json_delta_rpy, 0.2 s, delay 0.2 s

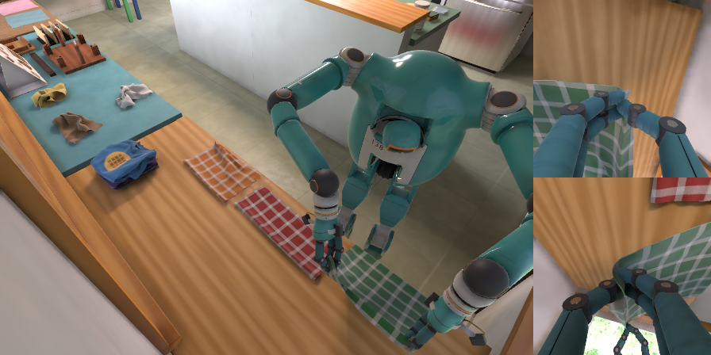R 610 -4 965, 39 36 -85, -91 29 -30, 0, tips 0 -4 146, 12 2 146, -12 6 148. L 679 240 966, 41 -18 -90, 87 -24 44, 0, tips 0 2 141, 12 -5 145, -12 -5 145. Base. Camera 1032 70 1761, -56 -36 -74, -54 84 0

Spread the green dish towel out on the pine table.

{"right": {"position": {"x": 15.4, "y": -3.0, "z": -8.9}, "rotation": {"roll": -0.1, "pitch": -0.3, "yaw": -0.1}}, "left": {"position": {"x": 15.9, "y": -4.1, "z": -8.4}, "rotation": {"roll": -0.5, "pitch": -2.4, "yaw": 0.2}}}
